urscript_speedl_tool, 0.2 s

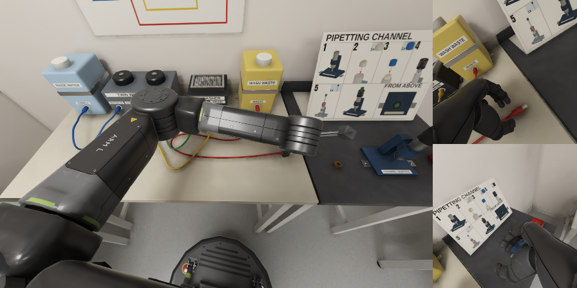R 393 178 220, -31 76 56, 93 13 34, 29, tips 15 25 125, 24 69 125, 7 69 126, -10 41 66, -22 39 59. L 209 441 307, 16 99 -1, -5 0 -100, 29, tips 15 -25 124, 24 -69 125, 6 -69 125, -10 -41 66, -21 -39 59. Base. Head 12 46. Camera 481, -2 80 60, 100 3 0

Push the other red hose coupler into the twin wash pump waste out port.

speedl(in_tool([0.000, 0.000, 0.000, 0.00, 0.00, 0.00]), a=5) # right
rq_move(176) # right
set_thumb([0.000, 0.000, 0.000]) # right
set_index([0.000, 0.000, 0.000]) # right
set_middle([0.000, 0.000, 0.000]) # right
set_ring([0.000, 0.000, 0.000]) # right
set_little([0.000, 0.000, 0.000]) # right
speedl(in_tool([0.002, -0.004, 0.063, 0.00, 0.04, -0.01]), a=5) # left
rq_move(176) # left
set_thumb([0.000, 0.000, 0.000]) # left
set_index([0.000, 0.000, 0.000]) # left
set_middle([0.000, 0.000, 0.000]) # left
set_ring([0.000, 0.000, 0.000]) # left
set_little([0.000, 0.000, 0.000]) # left
set_base([0.000, 0.000, 0.00])
set_head([0.00, 0.00])
